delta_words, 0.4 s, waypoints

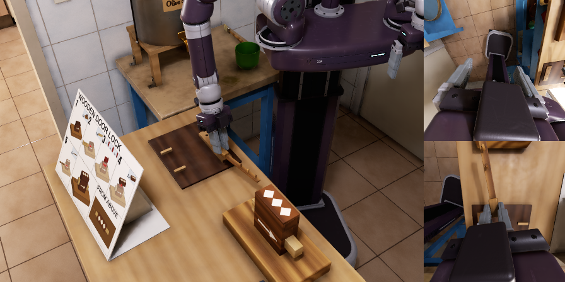R -13 898 952, 16 94 -29, -76 -7 -65, 19. L 481 637 941, 0 100 0, -99 0 -15, 94. Base. Camera 1012, -3 67 74, 100 5 0

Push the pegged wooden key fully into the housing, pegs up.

R right 24 near 28 tipaway 2 cw 9 tipright 3 close 18 L right 0 tipaway 0 B500500500
